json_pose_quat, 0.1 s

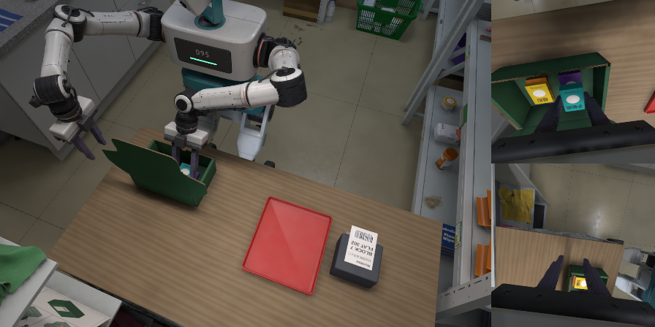R 551 -187 183, -3 -1 -100, -100 1 3, 48. L 477 59 68, 42 0 -91, 1 100 1, 51. Base. Camera 933 464 1004, -50 -20 -84, -36 93 -1
{"right": {"position": [0.551, -0.187, 0.183], "rotation": [0.013, 0.704, -0.710, -0.009], "gripper": 0.048}, "left": {"position": [0.477, 0.059, 0.068], "rotation": [0.214, 0.004, 0.977, 0.003], "gripper": 0.051}, "base": [0.000, 0.000, 0.000]}

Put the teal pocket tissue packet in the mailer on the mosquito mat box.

{"left": {"position": [0.476, 0.060, 0.042], "rotation": [0.215, 0.005, 0.977, -0.001], "gripper": 0.049}}
